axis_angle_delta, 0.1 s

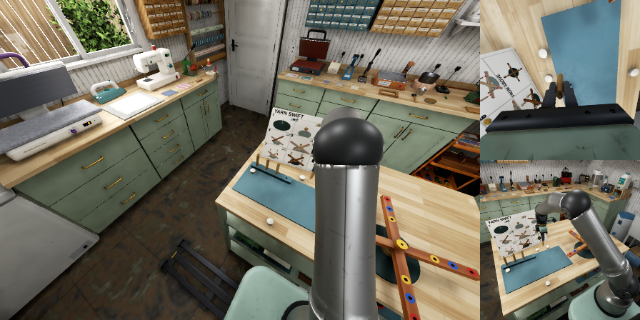R 587 125 166, 0 0 -100, -98 18 0, 15. Base. Camera 2 190 728, 59 34 -73, 50 -87 0

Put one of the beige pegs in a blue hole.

position: 0.3 -5.0 0.6; rotation: 0.00 0.00 1.00 9.5; gripper: 0.0
base: 0.0 0.0 0.0
